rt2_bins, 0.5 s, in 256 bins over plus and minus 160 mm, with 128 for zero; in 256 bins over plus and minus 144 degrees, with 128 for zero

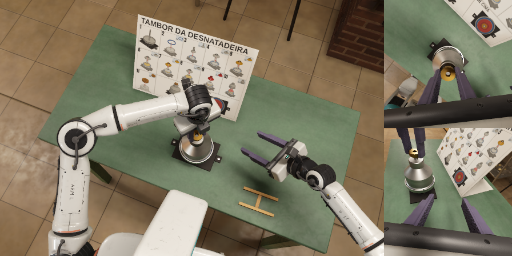R 509 -166 137, 43 69 -58, 84 -54 0, 70. L 485 19 174, 0 0 -100, 67 -74 0, 35. Camera 118 -45 1210, 35 7 -93, 22 -98 0

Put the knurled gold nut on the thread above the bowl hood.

0 128 128 128 128 128 128 116 128 128 125 128 128 122 205
